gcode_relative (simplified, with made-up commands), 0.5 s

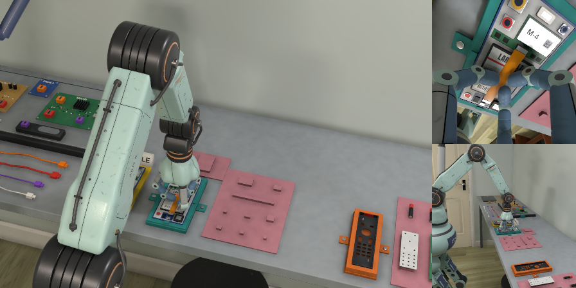R 435 128 868, 0 1 -100, 29 -96 -1, 12, tips 0 -15 132, 12 7 131, -11 7 131. Base. Camera -501 -532 1989, 66 40 -63, 54 -84 4

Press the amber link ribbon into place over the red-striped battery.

G91 G1 X0.0 Y0.2 Z-3.4 A0.0 B0.0 C0.0 S9.6
